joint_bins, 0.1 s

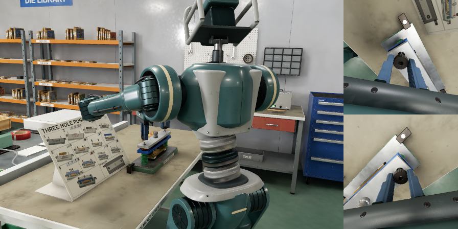R joints 84 11 -92 47 -92 84 -155, 611 -115 156, 0 0 -100, 19 -98 0, 27. L joints 71 28 -76 101 -105 97 154, 441 85 166, 0 0 -100, 100 -9 0, 29. Torso joints 473. Base. Camera -782 631 561, 85 -48 -21, -49 -87 2

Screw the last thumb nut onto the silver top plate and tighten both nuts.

128 128 128 128 128 128 128 0 128 127 128 127 127 127 128 0 128 128 128 128
